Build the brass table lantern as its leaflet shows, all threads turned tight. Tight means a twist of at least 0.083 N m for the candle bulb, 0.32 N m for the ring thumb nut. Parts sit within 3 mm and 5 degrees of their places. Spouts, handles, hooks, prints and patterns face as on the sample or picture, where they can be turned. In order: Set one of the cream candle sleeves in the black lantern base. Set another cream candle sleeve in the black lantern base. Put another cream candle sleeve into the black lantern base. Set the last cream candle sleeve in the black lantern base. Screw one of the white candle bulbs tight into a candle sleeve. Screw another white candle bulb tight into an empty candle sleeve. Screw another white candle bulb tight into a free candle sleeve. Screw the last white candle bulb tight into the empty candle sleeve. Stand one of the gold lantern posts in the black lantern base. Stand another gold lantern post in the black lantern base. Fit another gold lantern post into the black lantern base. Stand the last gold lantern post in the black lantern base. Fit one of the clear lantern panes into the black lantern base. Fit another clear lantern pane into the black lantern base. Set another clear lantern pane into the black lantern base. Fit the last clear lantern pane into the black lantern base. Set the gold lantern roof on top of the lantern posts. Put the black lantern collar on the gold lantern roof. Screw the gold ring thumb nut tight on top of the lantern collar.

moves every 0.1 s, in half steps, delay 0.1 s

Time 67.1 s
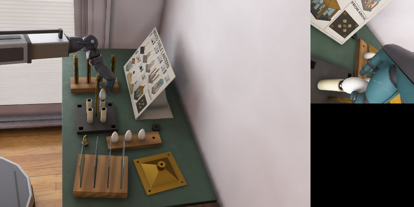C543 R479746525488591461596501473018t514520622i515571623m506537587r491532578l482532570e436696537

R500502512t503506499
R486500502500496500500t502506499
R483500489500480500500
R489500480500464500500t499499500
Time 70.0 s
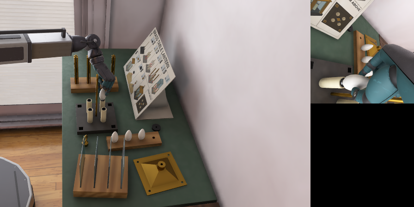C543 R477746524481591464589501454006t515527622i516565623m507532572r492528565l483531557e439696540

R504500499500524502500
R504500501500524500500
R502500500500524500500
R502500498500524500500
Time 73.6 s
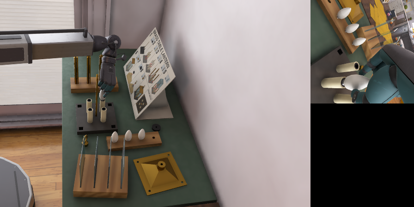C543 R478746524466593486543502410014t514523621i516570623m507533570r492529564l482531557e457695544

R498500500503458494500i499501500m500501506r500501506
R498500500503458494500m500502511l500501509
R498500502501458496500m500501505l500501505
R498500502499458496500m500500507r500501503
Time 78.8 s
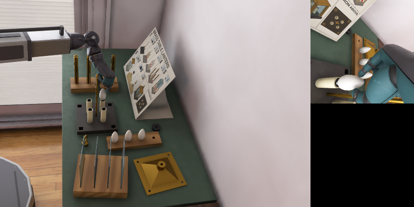C543 R477740524484591462593500462012t513524622i517568623m507533570r492528566l483531557e436690538

R527460494505488505500t501494500m499501511l500501507
R550462489511480506500t501497500m499502511r500500505l500500507
R574466481517470509500t501499500i499502500m500503509r500501503l500502508
R591472474521462511500m500503505r500501503
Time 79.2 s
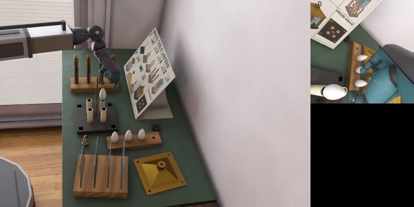C543 R487732522485593467597508477022t514518622i516576623m506534583r492529573l483531565e444681531

R599482465527460510500m500501503r500501503l500501505
R596496452531462507500m500501502r499501503l500501502
R588510439536464503500l500501502
R582524428538466500500l500501502
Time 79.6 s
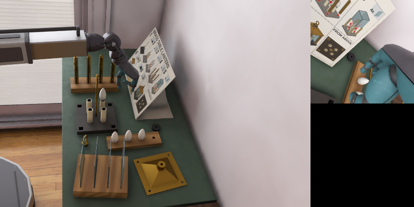C543 R508730513485598485598516509024t515518622i515577623m507536586r491531577l482532569e464677509

R571534420535464497500
R560542414531460497500
R550552415527456496500
R541556419523456495500
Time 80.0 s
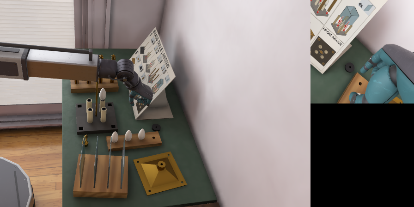C543 R521739496488599504590509542024t515518622i515577623m507536586r491531578l482532570e478686479

R530562436517464495500
R519564452513474496500
R512554472509484497500
R506540489
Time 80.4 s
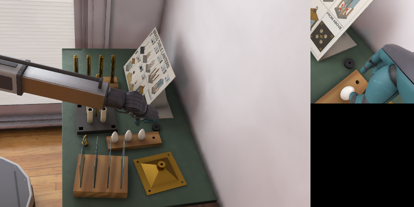C543 R526752485490599513580500561024t515518622i515577623m507536586r491531578l482532570e487700462

R500522498500498500500
hold
R500500500
hold
R500502502t501501500i500498500
R500516502t501504500i500495500
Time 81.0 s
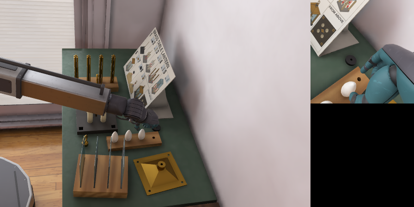C543 R526755485490599513579500561024t515518622i515577623m507536586r491531578l482532570e487703461

R501532504t500504500
R501542504t500504500
R500544502t500503500i500497500
R500532500t500503500
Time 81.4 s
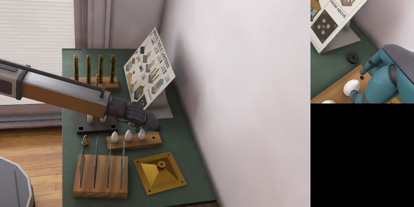C543 R526762485490599513579500561017t515522622i515572623m507536586r491531578l482532570e487710462

R500522500t500504500
R500512500t500504500i500498500
Rt500504500i500498500
Rt500504500i500498500
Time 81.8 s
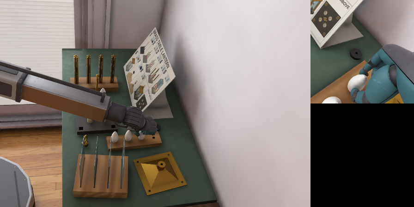C543 R526767485490599513579500561012t515526622i515569623m507536586r491531578l482532570e487713462

Rt500504500i500497500
Rt500501500i499500500
Rt500505498i500495499m500499499r500500498l501500500
R502496500t500509497i501490498m500498496r501499496l501499496
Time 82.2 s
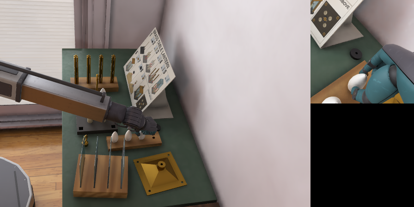C543 R526766485490599513579500561010t515528622i515569623m507536586r491531578l482532570e487713462

R502482500t501511497i502489498l502499496
R498464502t501511497i502489498m500498496r500499496l502499496
R487452506m500498496r500499496l501500496
R476446512m500498496r500499496l501499496
